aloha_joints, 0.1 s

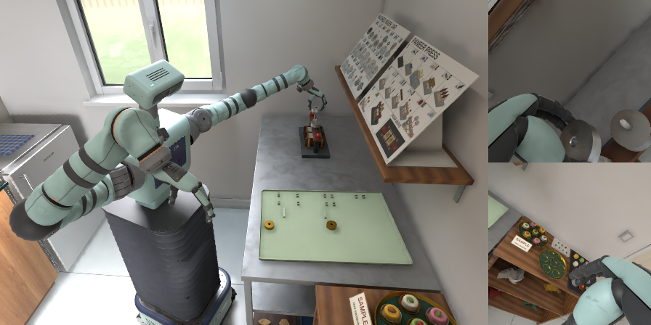R joints 114 92 -58 100 137 -118 77, 456 -325 437, 0 0 -100, 100 0 0, 81, tips 13 -10 103, 18 89 104, 3 90 105. L joints 41 85 3 37 101 -88 3, 442 759 202, 1 -1 -100, -93 -36 -1, 45, tips 12 -9 105, 20 -66 105, 5 -66 106. Torso joints 230. Base. Camera 784 -685 874, -39 72 -57, 89 45 -4
[0.711, 1.488, 0.051, 0.651, 1.768, -1.527, 0.056, 0.56, 0.012, -0.009, 0.105, 0.020, -0.066, 0.105, 0.005, -0.066, 0.106, 1.989, 1.601, -1.019, 1.737, 2.390, -2.064, 1.341, 1.00, 0.013, -0.010, 0.103, 0.018, 0.089, 0.104, 0.003, 0.090, 0.105, 0.230, 0.000, 0.000, 0.000]

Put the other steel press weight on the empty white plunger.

[0.712, 1.477, 0.054, 0.599, 1.753, -1.501, -0.006, 0.37, 0.013, -0.025, 0.103, 0.019, -0.059, 0.104, 0.005, -0.057, 0.103, 1.988, 1.602, -1.018, 1.737, 2.390, -2.063, 1.339, 1.00, 0.013, -0.010, 0.103, 0.018, 0.089, 0.104, 0.003, 0.090, 0.105, 0.230, 0.000, 0.000, 0.000]
